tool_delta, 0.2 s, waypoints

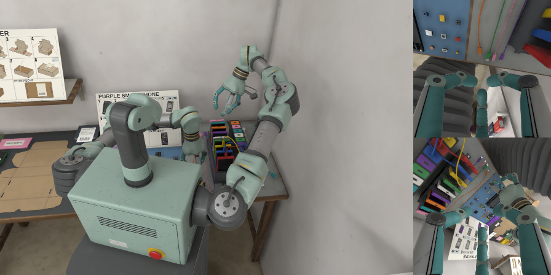R 78 638 910, -38 91 -19, -82 -42 -39, 44, tips 0 -30 147, 26 15 147, -26 15 147. L -30 845 774, 10 98 -18, 65 7 75, 18, tips 0 17 133, 15 -9 133, -15 -8 132. Base. Camera 1002, 1 66 75, 100 -2 0

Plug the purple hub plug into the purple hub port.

R502498499500500499501t500499500i500501499m500500500 L497501500500501501501t500500500i500500500m500500500 B497495456
